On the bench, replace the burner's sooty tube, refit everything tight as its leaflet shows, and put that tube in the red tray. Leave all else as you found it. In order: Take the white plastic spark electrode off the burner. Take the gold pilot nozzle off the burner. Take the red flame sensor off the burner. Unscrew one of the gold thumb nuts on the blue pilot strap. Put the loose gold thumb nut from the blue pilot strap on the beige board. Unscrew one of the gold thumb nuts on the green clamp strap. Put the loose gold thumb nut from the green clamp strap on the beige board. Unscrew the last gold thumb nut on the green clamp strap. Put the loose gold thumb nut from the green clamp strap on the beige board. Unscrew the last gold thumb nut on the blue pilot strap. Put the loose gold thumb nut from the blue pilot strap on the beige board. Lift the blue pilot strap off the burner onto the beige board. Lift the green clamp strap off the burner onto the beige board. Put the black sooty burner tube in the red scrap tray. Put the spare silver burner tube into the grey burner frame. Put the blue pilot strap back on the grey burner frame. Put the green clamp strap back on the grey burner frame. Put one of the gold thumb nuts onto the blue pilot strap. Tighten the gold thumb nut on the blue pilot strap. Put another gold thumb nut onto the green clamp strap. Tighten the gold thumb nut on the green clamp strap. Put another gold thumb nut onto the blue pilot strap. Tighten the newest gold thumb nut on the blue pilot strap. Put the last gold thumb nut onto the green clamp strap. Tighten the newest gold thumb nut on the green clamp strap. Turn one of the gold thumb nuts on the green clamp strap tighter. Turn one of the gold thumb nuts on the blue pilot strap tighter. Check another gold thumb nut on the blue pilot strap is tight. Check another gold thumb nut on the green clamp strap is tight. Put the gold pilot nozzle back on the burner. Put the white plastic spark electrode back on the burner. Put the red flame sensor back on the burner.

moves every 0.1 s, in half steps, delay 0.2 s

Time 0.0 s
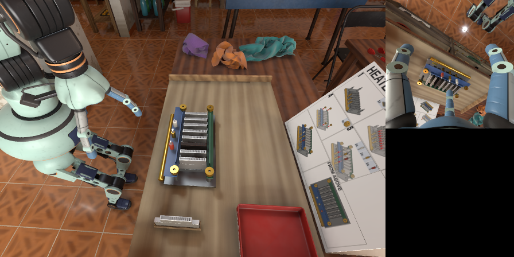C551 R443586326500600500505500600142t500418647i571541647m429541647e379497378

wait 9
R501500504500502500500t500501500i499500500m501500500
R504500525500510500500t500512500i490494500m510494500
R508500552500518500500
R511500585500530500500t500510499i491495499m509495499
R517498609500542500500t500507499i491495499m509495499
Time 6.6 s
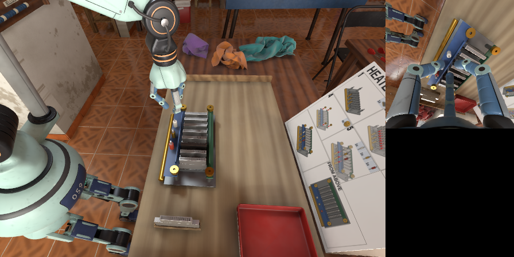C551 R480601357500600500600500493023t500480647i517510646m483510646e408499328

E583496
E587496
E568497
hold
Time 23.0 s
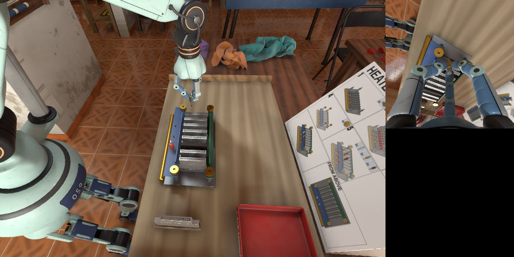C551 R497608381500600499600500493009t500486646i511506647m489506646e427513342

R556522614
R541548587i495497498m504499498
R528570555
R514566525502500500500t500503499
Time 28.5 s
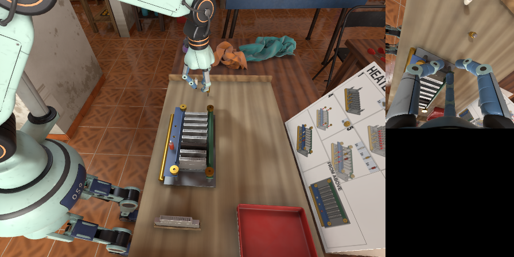C551 R500608386503600503600498493026t500479647i519511646m482511647e428514343

R452500386497500503500
R452500386497500503500
R452502386497500503500
R453506390497500503500
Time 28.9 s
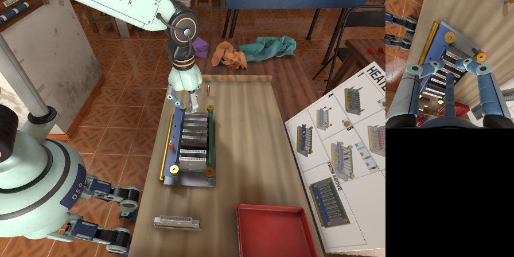C551 R488608357502600502600498493026t500479647i519511646m482511647e415502329

R462514410497500503500
R474524436
R488534468
R498538490
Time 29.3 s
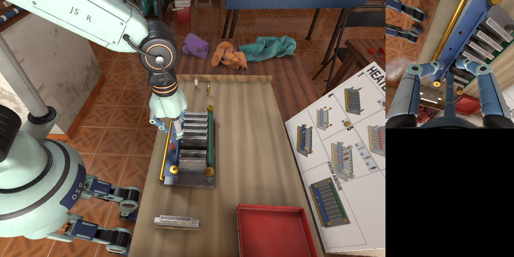C551 R479610338501600501600499493026t500479647i519511646m482511647e408499323

R502534500
R500526500
R500514500
hold
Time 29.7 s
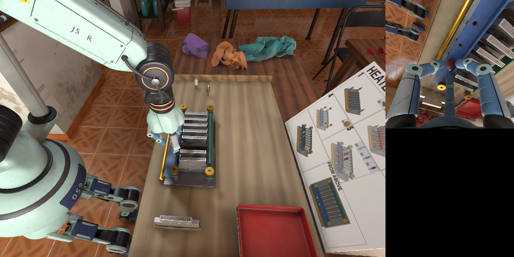C551 R478618333500600500600500493026t500479647i519511646m482511647e411500323

hold
Rt500505500i496498500m504498500
hold
Rt500505500m504498500
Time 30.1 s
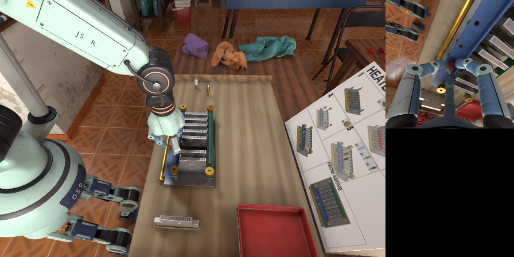C551 R478619333500600500600500493026t500479647i518511646m482510646e412500323

Rt500505500i496498500m504497500
Rt500505500i496498500m504497500
Rt500505500i496498500m504497500
Rt500499500i496498500m504498500
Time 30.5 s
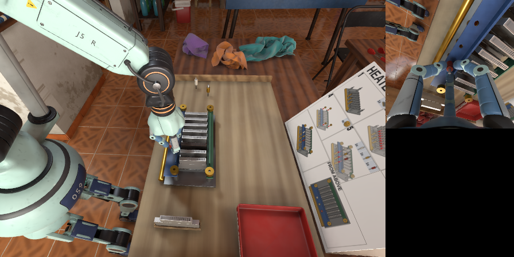C551 R478619333500600500600500493013t500486647i513508646m488507647e412500323

Rt500501499i499499500m501500500
Rt500512494i488492492m512493492
Rt500522488i477486483m523487483
Rt500528482i470482474m530483474
Rt500526483i470483475m529483475
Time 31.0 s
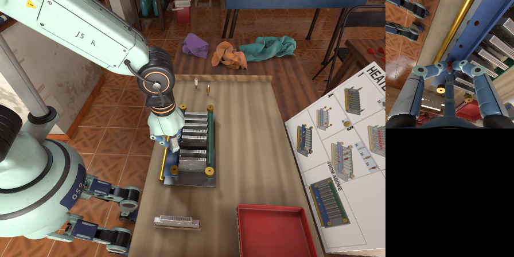C551 R478619333500600500600500493009t500487647i511507646m490505646e412500323

R500498502
R500494502
R498490500t500525484i471482476
R500488500
R500484500
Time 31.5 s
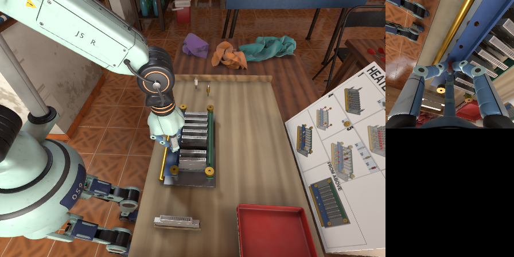C551 R478618333500600500600500493007t500489646i511507646m491505645e411500323

R500476500
R500472500
R500472500
R500476500
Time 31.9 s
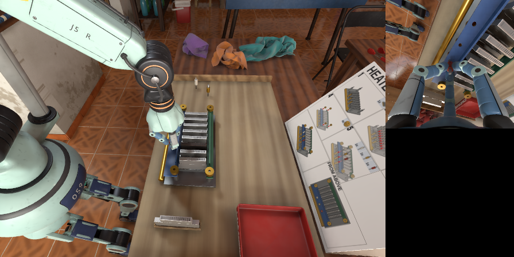C551 R478614333500600500600500493007t500489646i511507646m491505645e408499323

R500486500
R500496500
hold
hold
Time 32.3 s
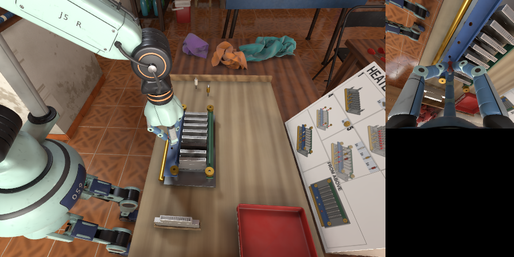C551 R478610333500600500600500493007t500489646i511507646m491505645e407498322

R513494520t500520489i477484483m523486483
R529488542t500514492i483488488m517490489
R549490566t500511495i487490492m513492493
R561496584t500509496i490492494m510494495
R568500597t500508497i492493496m508495496
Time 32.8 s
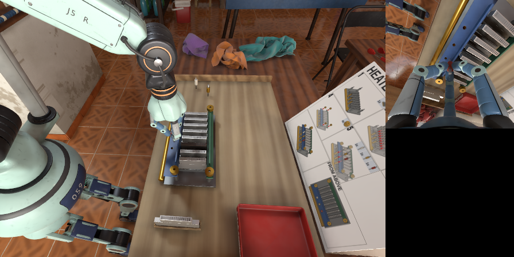C551 R482608340500600500600500493008t500488646i511507646m491505646e411500325

R571500600t500507497i494494496m506496496
R571500600t500506497i495495496m505497497
R571500598i495496497m504498498
R571500600t500505497i496496497
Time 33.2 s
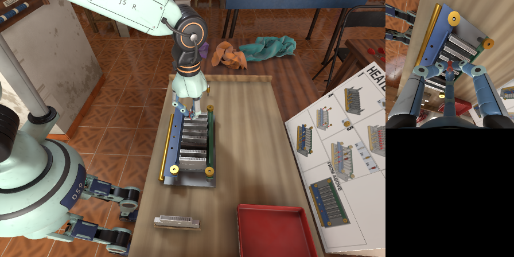C551 R495608358499600500600501493009t500487647i512507646m490505646e422507332

R571504600t500504498i496496498m503498498
R568512597
R565526591i496497498
R549550568m502498499
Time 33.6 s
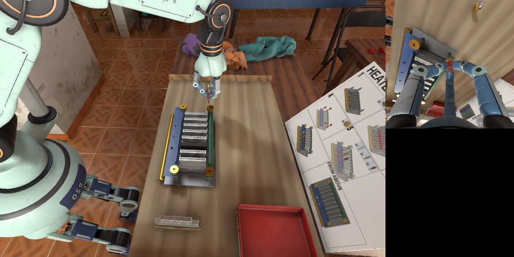C551 R511608380499600500600501494010t500487647i513507646m490506646e436521344

R531568542
R515560519
R505544503
R500524498
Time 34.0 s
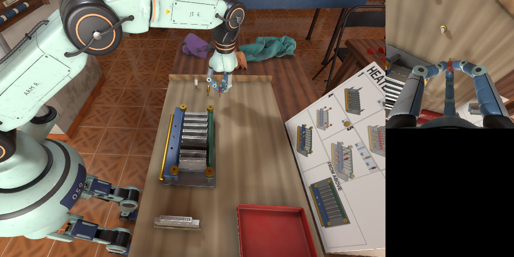C551 R522618395499600500600501494010t500487647i512507646m489506646e447541355

hold
hold
hold
R502502500498500500500
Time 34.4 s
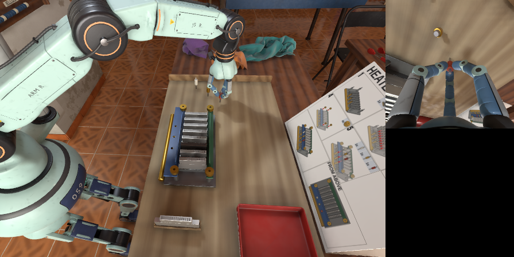C551 R522624396500600500600500494010t500487647i512507646m489506646e448543355

R502506500495500503500
R500508502
R500508500
R500506500
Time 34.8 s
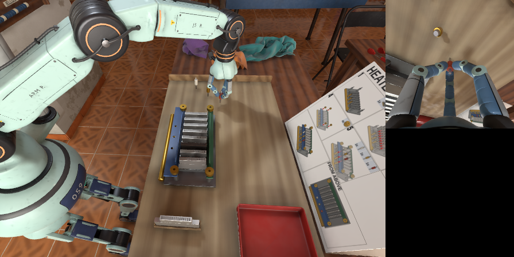C551 R523624396499600498600501494010t500487647i512507646m489506646e448545356

R500506500
R500506500
R500504500
R500500500
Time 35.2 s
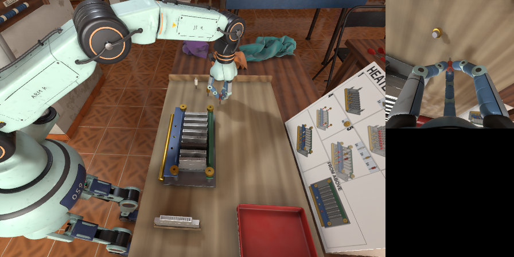C551 R522626396498600498600501494010t500487647i512507646m489506646e449546357

hold
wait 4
Rt500503499i497498499m502498499
Rt500501499i499499499m501499499
Rt500499500i501500500m499500500
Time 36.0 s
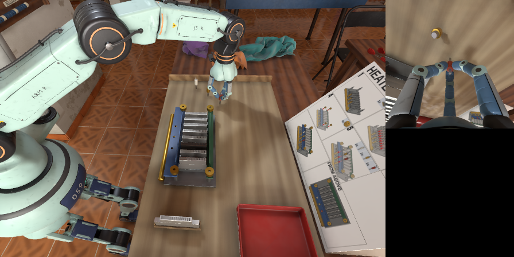C551 R522626396498600498600501494010t500487647i512507646m489506646e449546357

Rt500498500i502501500m498501500
hold
hold
Ri499499500m499501500
hold
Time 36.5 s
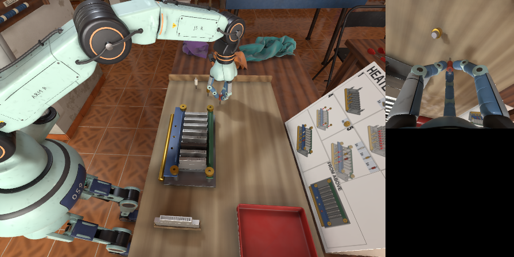C551 R522626396498600498600501494014t500485647i514508646m488507646e449546357

hold
Rt500498500i501501500m498501500
hold
hold
hold
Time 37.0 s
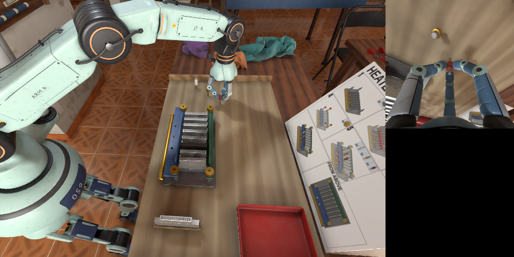C551 R522626396498600498600501494016t500484647i514508646m486508646e449546357

hold
hold
hold
Rt500495500i505503500m495503500
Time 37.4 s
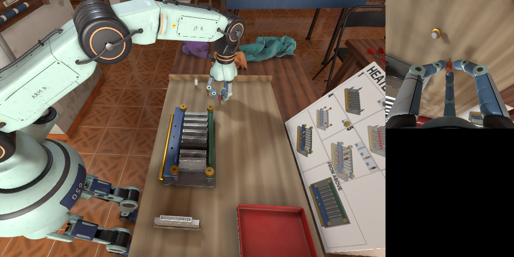C551 R522626396498600498600501494018t500483647i514508647m485508646e449546357

R500498500500498500500
R500488500
R500476500500500500500
R500470500500502500500
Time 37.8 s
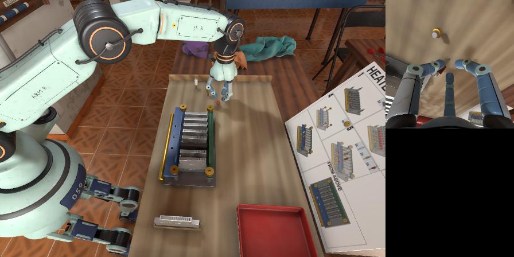C551 R522626396498600498600501494026t500479647i518511646m482510646e449546357

R500468500
R500458500
R495450497
R476458485500494500500
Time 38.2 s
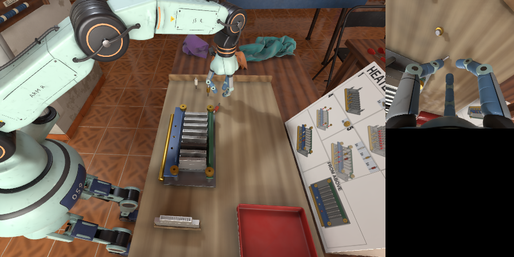C551 R522619396498600498600501494029t500478647i519511647m480511647e448544356

R450476473500488500500
R422488457502482500500
R398494444502476500500
R389498438502472500500
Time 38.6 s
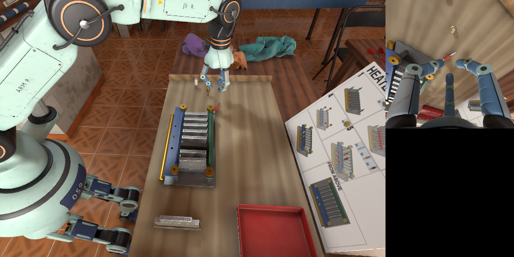C551 R512612390499600498600501502029t500478647i519511647m480511647e439527350

R391504440502472501500
R410516452500478502500
R436526466500484502500
R467532483
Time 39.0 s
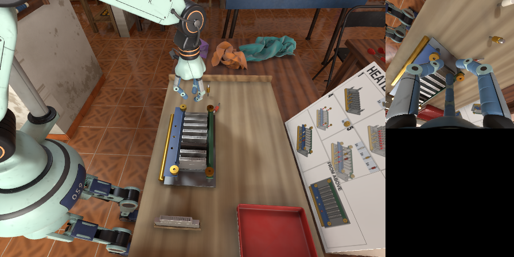C551 R491612379501600500598499520029t500478647i519511647m480511647e426511341

R490534494499498502500
R500524498
hold
hold
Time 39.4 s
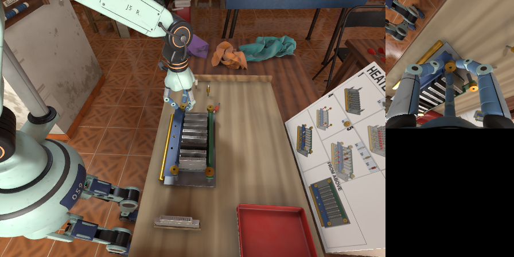C551 R485619375500600500597500525029t500478647i519511647m480511647e422509339

hold
R502500501500498500500t500506500i496497500m504498500
R504502501500496500500
R502502500500496500500t500506500i496497500m504498500
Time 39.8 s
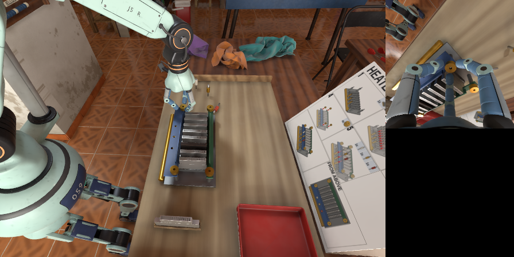C551 R485619375500600500597500525028t500478647i519511647m480511647e423509339

R500500500500496500500t500501499i495498500m504498500
R500500500500494500500t500503499i497499499m503498499
R500502500500490500500t500507497i493496496m507496496
R500502500500480500500t500510496i490493494m510494494
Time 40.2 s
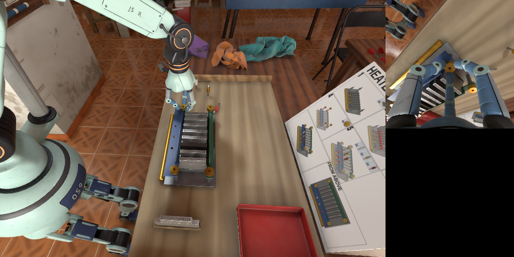C551 R486619375500600500596500529021t500482647i516509647m484509647e423509339

R500500500500464500500t500510495i490493494m511494494
R500500500500432500500
R500500500500404500500i491492495
R502500500500394500500t500506498i495493497m507498497
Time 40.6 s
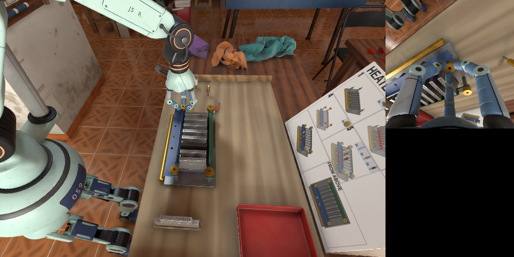C551 R485619375500600500587500549018t500484647i514510646m484508646e423509339

R502502500500392500500i496494498
R500502500500392500500
R500502500500390500500i495495497m505497498
R500502500500392500500
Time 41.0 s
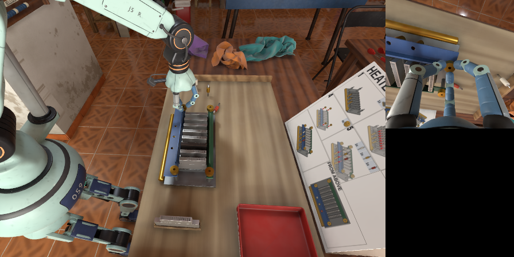C551 R486619375500600500525500597018t500483647i515509646m485509646e423509339

R500502500498392499500
R500502500498390499500
R500502500500390500500
R500502500500392500500
